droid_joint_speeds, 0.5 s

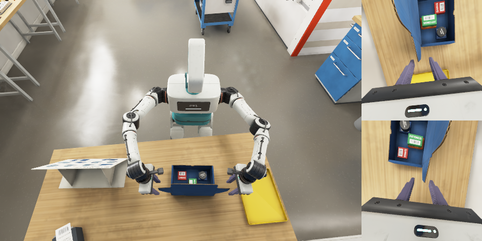R joints 111 22 -102 44 117 -94 -68, 618 -194 992, 5 21 -98, 100 1 5, 50. L joints 102 24 -78 49 97 -102 -59, 611 190 991, 6 -21 -98, -100 -5 -5, 51. Torso joints 250. Base. Camera 823 -41 1960, -54 -3 -84, -3 100 -2

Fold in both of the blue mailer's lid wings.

[-0.02, -0.12, 0.02, -0.14, 0.00, -0.05, -0.01, 0.61, 0.01, -0.12, 0.01, -0.16, 0.00, -0.03, -0.02, 0.61, 0.000, 0.000, 0.000, 0.000]
